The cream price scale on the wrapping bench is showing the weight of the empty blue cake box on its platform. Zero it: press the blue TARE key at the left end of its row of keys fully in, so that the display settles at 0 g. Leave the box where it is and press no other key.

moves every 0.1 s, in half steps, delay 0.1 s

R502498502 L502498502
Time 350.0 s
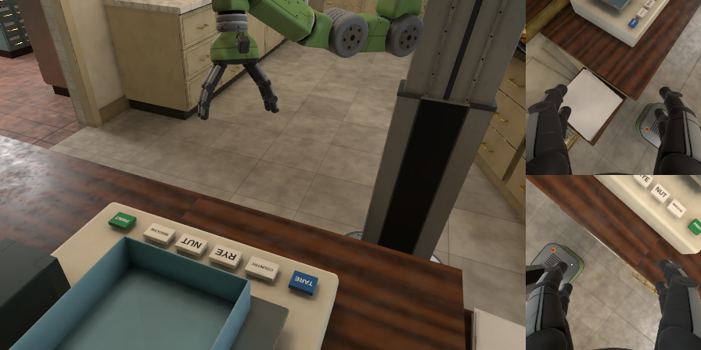C536 R491583421507595469406496467126t518426647i518574647m482574647r482426647e549557472 L613570340446583486478502598126t518574647i518426647m482426647r482574647e662567406

Rt500508503i500496502m500496502r500504502
Rt500537510i500481507m500481507r500519507
Rt500569507i500458510m500458510r500542510
Rt500592489i500446508m500446508r500554508
Rt500579476i500450502m500450502r500550502
Rt500547478i500469499m500469499r500531499
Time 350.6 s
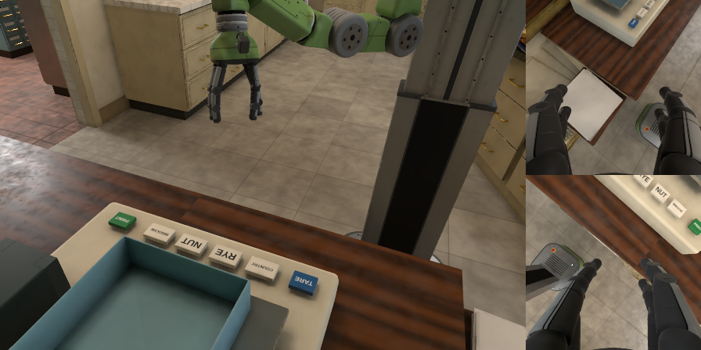C536 R491583421507595469406497467033t518491655i518541657m482541657r482459657e549557472 L613570340447583486478502598126t518574647i518426647m482426647r482574647e662567406

Ri500491499m500489499r500511499
Rt499516488i500487498m500498499r500502499
Rt495505495i500472489m500496492r500504492
Rt488489501i500475473m500493475r500507475
Rt486482501i500480458m500499458r500501458
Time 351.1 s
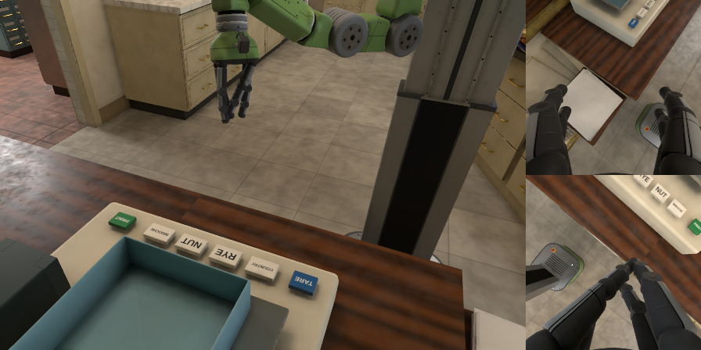C536 R491583421507595469406497467000t517522644i518530657m482510654r482490654e549557472 L613570340447583486478502598126t518574647i518426647m482426647r482574647e662567406

Rt487481501i500487459m500503463r500497463
Ri500496472m500505474r500495474
Rt496492500i500503489m500502491r500498491
Rt498496500i500502495m500503497r500497497
Rt499499500m500501498r500499498
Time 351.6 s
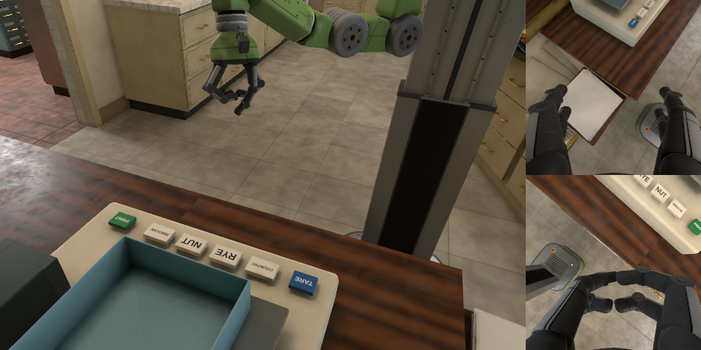C536 R491583421507595469406497467000t501500646i518512613m482510610r482490610e549557472 L613570340447583486478502598126t518574647i518426647m482426647r482574647e662567406

R508500488498498502500i500500498m500501498r500499498
R516506467497494505500
R528512440494488509500t500501500i500499499
R536514418492486512500t500502500
R540516407490484514500t500501501i500499499
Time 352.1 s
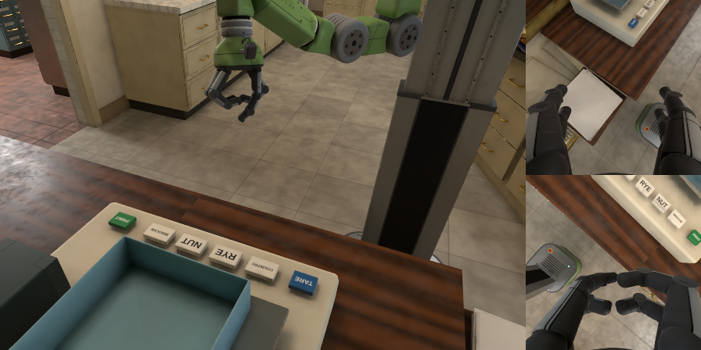C536 R494585414505594468407492463000t500500646i518512609m482511608r482489608e550560469 L613570340447583486478502598126t518574647i518426647m482426647r482574647e662567406

R539518405490482514500t500500501
R539520405490482514500
R540522407488484514500e517524470
R540524407488484514500e517522470 Le500498498
R540526407488482514500
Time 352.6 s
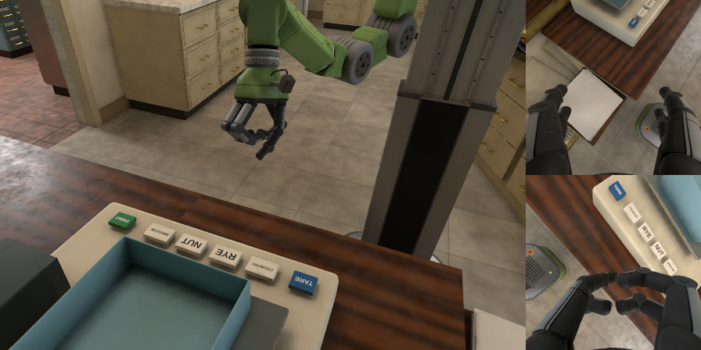C536 R504590388499592461416478450000t500500647i518511608m482511608r482489608e554569460 L613570340447583486478502598126t518574647i518426647m482426647r482574647e662567406

R538528410488482514500
R538532410488484514500
R538536410488484514500
R537538412488482514500
R532540421492486510500
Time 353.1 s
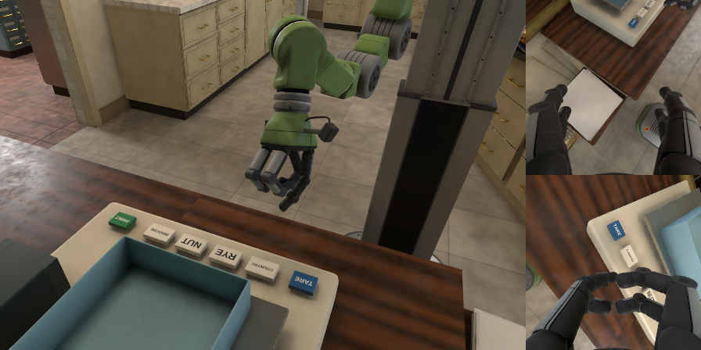C536 R515599362494588452429463440000t500500647i518511608m482511608r482489608e557574451 L613570340447583486478502598126t518574647i518426647m482426647r482574647e662567406

R528540432495494505500
R522536445
R515530461
R508518478
R503506493
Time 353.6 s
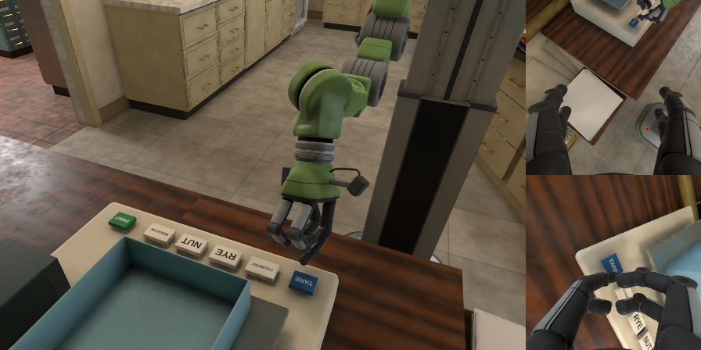C536 R521609344494586449434458437000t500500647i518511608m482511608r482489608e559575443 L613570340446583486478502598126t518574647i518426647m482426647r482574647e662567406

hold
hold
hold
hold
hold
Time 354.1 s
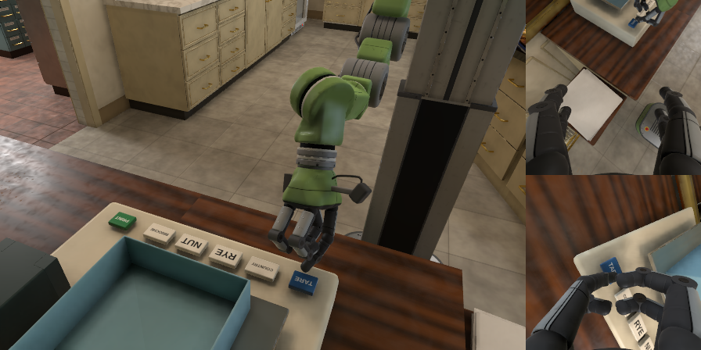C536 R522610343493586449434458438000t500500647i518511608m482511608r482489608e559575443 L613570340446583486478502598126t518574647i518426647m482426647r482574647e662567406

R501498504
hold
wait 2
R500500500
R499504496
R499506494
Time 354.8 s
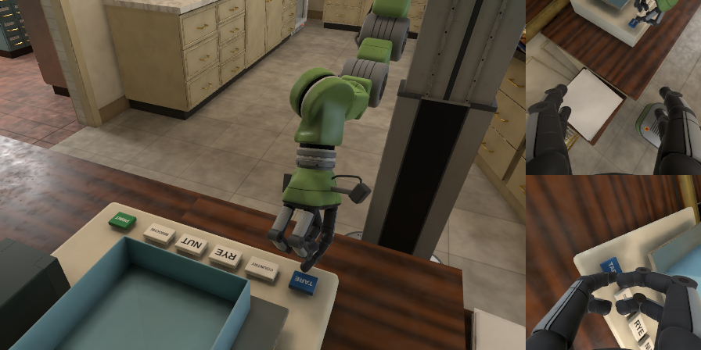C536 R522610343493586449434458438000t500500647i518511608m482511608r482489608e559575443 L613570340446583486478502598126t518574647i518426647m482426647r482574647e662567406

R499506494
R499506494
R499504494
R502506498
R502510502
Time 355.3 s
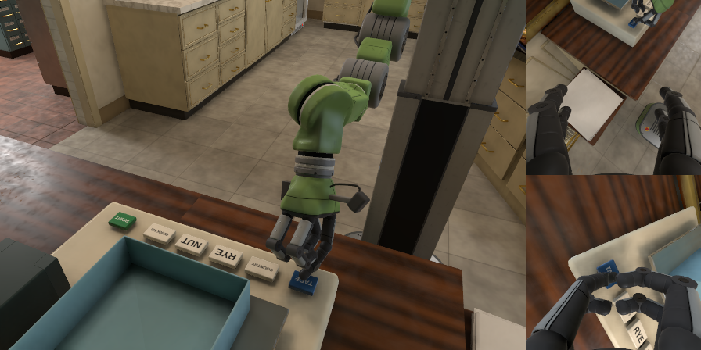C536 R521612341493586449434458438000t500500647i518511608m482511608r482489608e559575441 L613570340446583486478502598126t518574647i518426647m482426647r482574647e662567406

R500510502
R500510502
R500510502
R500512502
R500514502t500497501
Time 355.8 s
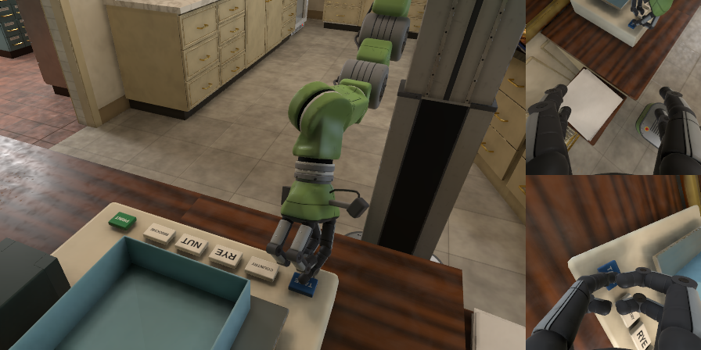C536 R521615341493585448434457438000t500503646i518511608m482511608r482489608e559576441 L613570340446583486478502598126t518574647i518426647m482426647r482574647e662567406

R500516502
R500520502t499494503
R498522502
R498498500t499492504
R498496500t499490505
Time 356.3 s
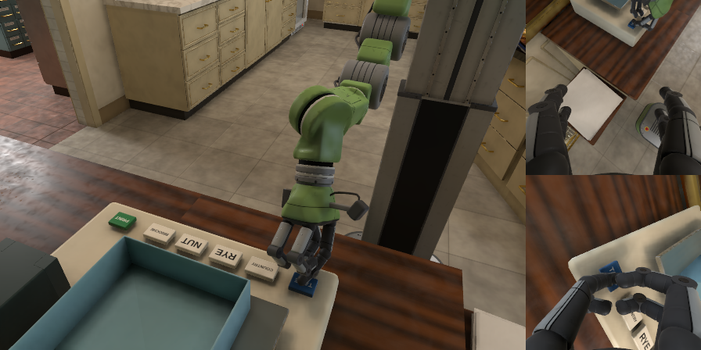C536 R522616341493585448435457438000t501508643i518511608m482511608r482489608e559576442 L613570340446583486478502598126t518574647i518426647m482426647r482574647e662567406

Rt499488505
Rt499489504
Rt499489505
Rt499489505
R503496508t499488505
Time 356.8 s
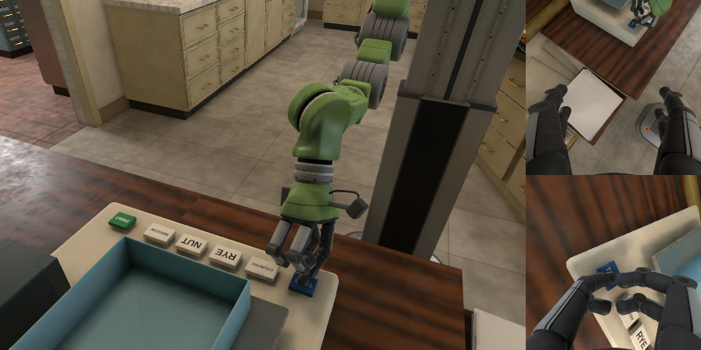C536 R521615341493585448435457438000t500503646i518511608m482511608r482489608e559576441 L613570340446583486478502598126t518574647i518426647m482426647r482574647e662567406

R506470511502502500500
R510442521
R517422538502500500500t499493502
R522420555t500506498
R526432564t501509497
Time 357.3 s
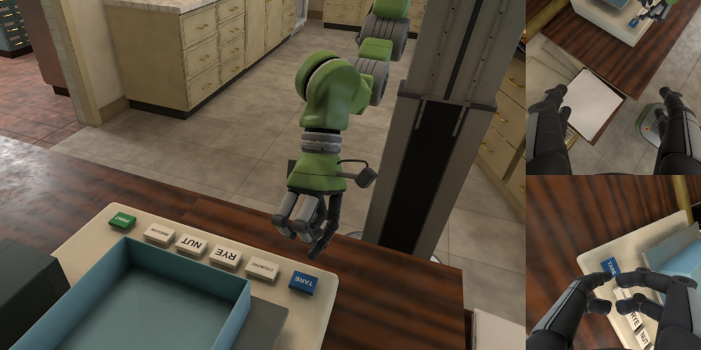C536 R523602346493586449434457438005t499490651i518511608m482511608r482489608e560575443 L613570339446583486478502598126t518574647i518426647m482426647r482574647e662567406

R526448566t501509496
R525466556
R518480541
R508490521
hold
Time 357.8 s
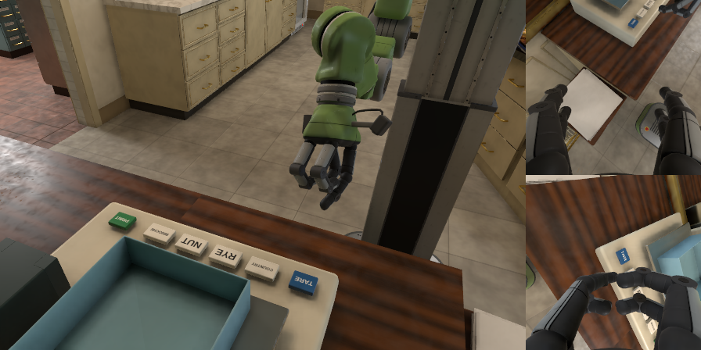C536 R529592360493586449434457438000t500500647i518511608m482511608r482489608e564576452 L613570340446583486478502598126t518574647i518426647m482426647r482574647e662567406

R500498502
hold
Rt500498501i500500502m500501502r500499502
Rt504483506i500506517m500507517r500493517
Rt509460508i500528535m500528535r500472535
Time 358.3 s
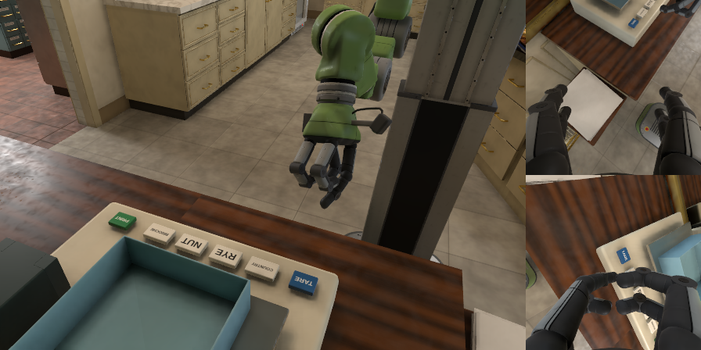C536 R529592360493586449434458438000t500499647i518512610m482511610r482489610e564576452 L613570340446583486478502598126t518574647i518426647m482426647r482574647e662567406

Rt513441502i500552535m500552535r500448535
Rt513444495i500555521m500555521r500445521
hold
Rt506483495i500517499m500518499r500482499
hold
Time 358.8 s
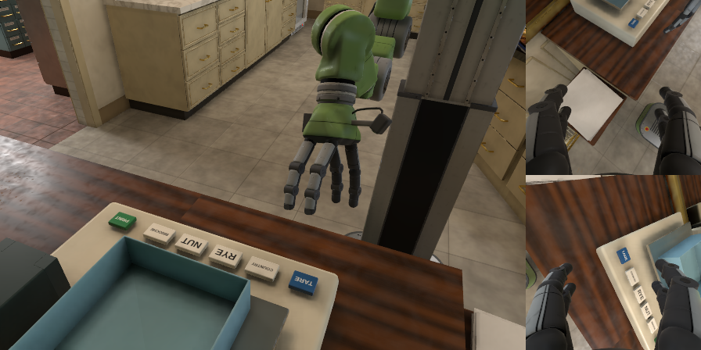C536 R529592360493586449434458438125t516430648i518571647m482571647r482429647e564576452 L613570340446583486478502598126t518574647i518426647m482426647r482574647e662567406

hold
hold
hold
hold
hold
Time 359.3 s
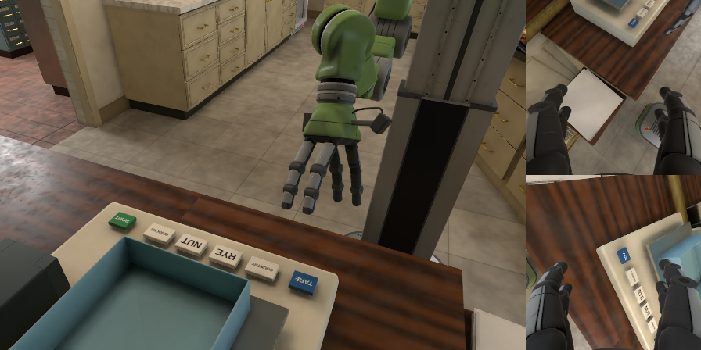C536 R529592360493586449434458438126t518426647i518574647m482574647r482426647e564576452 L613570340446583486478502598126t518574647i518426647m482426647r482574647e662567406

hold
hold
hold
hold
hold
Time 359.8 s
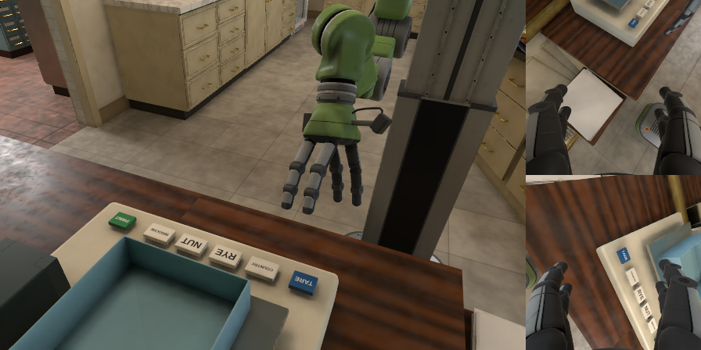C536 R529592360493586449434458438126t518426647i518574647m482574647r482426647e564576452 L613570340446583486478502598126t518574647i518426647m482426647r482574647e662567406

done
